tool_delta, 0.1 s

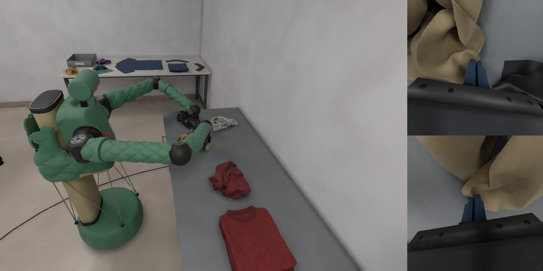R 59 1001 1218, 0 100 0, 23 0 97, 2. L -26 1001 1442, 0 100 0, -46 0 89, 2. Base. Camera 1814, 3 58 81, 100 -5 0

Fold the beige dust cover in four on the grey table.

R500500503500500500501 L500500503500500500498
